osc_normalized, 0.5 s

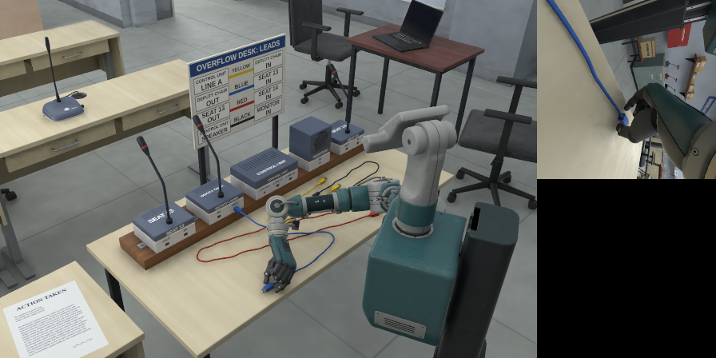R 426 -160 13, 27 56 -78, -91 42 -1, 17, tips 15 24 124, 15 70 125, 6 43 74, -10 40 66, -21 39 59. Base. Camera -28 891 1128, 34 -77 -55, -91 -41 0

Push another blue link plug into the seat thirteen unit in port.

[0.003, 0.000, 0.016, 0.000, 0.000, 0.000, 0.87, 0.000, 0.025, 0.000, 0.006, -0.034, 0.001, 0.000, 0.000, 0.000, 0.000, 0.000, 0.000, 0.000, 0.000, 0.000, 0.000, 0.000, 0.000]
